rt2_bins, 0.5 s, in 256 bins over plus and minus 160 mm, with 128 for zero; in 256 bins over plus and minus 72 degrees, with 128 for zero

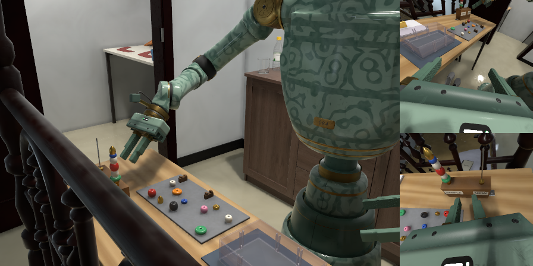R 545 -341 97, 77 9 -63, 11 -99 0, 26. L 354 212 75, 32 -87 -37, -94 -34 -2, 110. Base. Camera 1014 400 497, -66 -66 -36, -71 71 -1

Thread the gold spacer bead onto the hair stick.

0 99 219 118 125 151 127 170 128 128 128 128 128 128 0 128 128 128
